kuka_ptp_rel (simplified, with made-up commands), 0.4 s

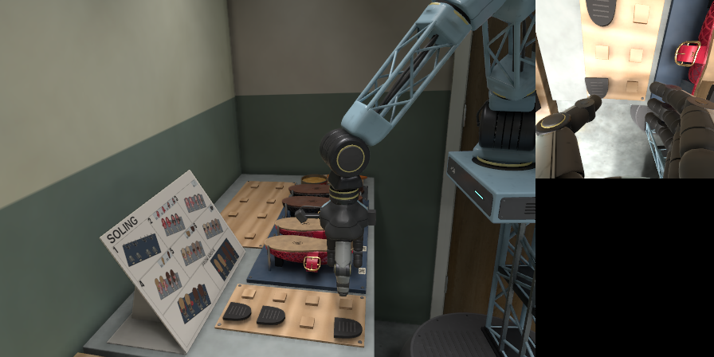R joints -64 37 -33 113 28 40 110, 533 366 103, -1 -3 -100, -10 -99 3, 79, tips 0 -52 176, 30 49 178, 0 50 178, -30 50 178. Torso joints 488. Camera 592 1147 604, 12 -94 -33, -99 -10 -6

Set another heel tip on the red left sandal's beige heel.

PTP_REL {A1 -1.40, A2 5.78, A3 2.24, A4 -5.59, A5 1.47, A6 0.30, A7 3.06}
GRIP(78.2)
